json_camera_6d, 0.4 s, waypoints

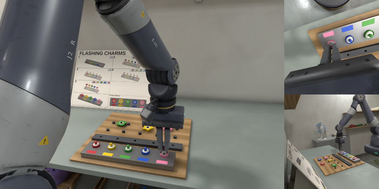R 63 149 589, 5 93 36, -96 -5 26, 7. Base. Camera 417, -5 -93 -36
{"arm": {"position": [0.063, 0.149, 0.589], "rotation": [-0.260, 0.358, -0.897, -0.964, -0.047, 0.261], "gripper": 0.007}, "base": [0.000, 0.000, 0.000]}

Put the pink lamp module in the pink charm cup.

{"arm": {"position": [0.064, 0.161, 0.592], "rotation": [-0.260, 0.358, -0.897, -0.964, -0.047, 0.261], "gripper": 0.007}, "base": [0.000, 0.000, 0.000]}
